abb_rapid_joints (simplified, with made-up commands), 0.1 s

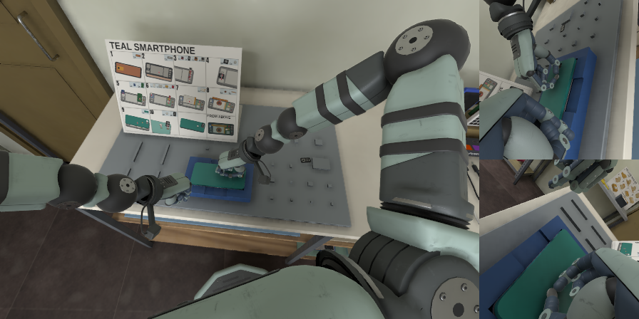R joints 121 31 27 120 1 2 -80, 425 -89 51, -1 2 -100, 41 91 2, 3, tips 14 27 90, 15 49 92, 6 38 54, -9 36 48. L joints 132 22 28 134 1 14 -64, 374 51 91, 0 -1 -100, -47 88 -1, 0, tips 18 -37 67, 15 -40 104, 5 -37 62, -8 -34 56. Torso joints 760. Base. Head -18 57. Camera 121 -22 629, 51 -16 -84, -31 -95 0
T_ROB_R: MoveAbsJ [121.0,30.6,27.2,119.6,1.3,2.3,-79.6], v10, fine, tool0;
T_ROB_R: g_MoveTo 3.4;
T_ROB_R: Set_thumb [14.4,27.2,90.5];
T_ROB_R: Set_index [15.2,48.6,92.1];
T_ROB_R: Set_middle [5.6,37.8,54.4];
T_ROB_R: Set_ring [-9.0,35.7,47.9];
T_ROB_L: MoveAbsJ [131.8,22.0,27.6,133.7,1.4,13.9,-63.7], v10, fine, tool0;
T_ROB_L: g_MoveTo 0.0;
T_ROB_L: Set_thumb [17.8,-37.0,67.4];
T_ROB_L: Set_index [14.9,-39.9,104.2];
T_ROB_L: Set_middle [5.0,-36.9,62.1];
T_ROB_L: Set_ring [-8.2,-33.8,56.0];
Set_torso [759.5];
Set_base [0.0,0.0,0.0];
Set_head [-17.8,57.3];

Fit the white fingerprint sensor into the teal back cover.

T_ROB_R: g_MoveTo 0.2;
T_ROB_R: Set_thumb [14.4,29.2,89.5];
T_ROB_R: Set_index [15.2,45.6,91.1];
T_ROB_R: Set_middle [5.6,37.8,54.3];
T_ROB_R: Set_ring [-9.0,35.7,47.8];
T_ROB_L: Set_thumb [18.3,-37.1,67.4];
T_ROB_L: Set_index [14.8,-39.4,105.0];
T_ROB_L: Set_middle [5.0,-36.9,62.0];
T_ROB_L: Set_ring [-8.2,-33.5,56.1];
Set_head [-17.6,57.3];
